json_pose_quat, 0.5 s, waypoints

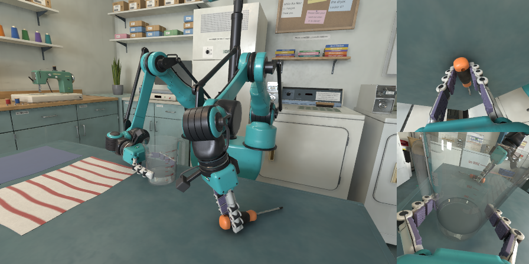R 528 -73 42, 10 97 -22, 99 -10 0, 110. L 658 202 22, -27 22 -94, -64 -77 0, 32. Camera 1098 300 344, -89 -39 -24, -41 91 3
{"right": {"position": [0.528, -0.073, 0.042], "rotation": [0.419, -0.581, -0.523, -0.462], "gripper": 0.110}, "left": {"position": [0.658, 0.202, 0.022], "rotation": [0.058, -0.925, 0.337, 0.164], "gripper": 0.032}}

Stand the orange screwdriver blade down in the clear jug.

{"right": {"position": [0.529, -0.073, 0.042], "gripper": 0.107}, "left": {"position": [0.651, 0.204, 0.062], "rotation": [0.057, -0.926, 0.336, 0.162], "gripper": 0.000}}
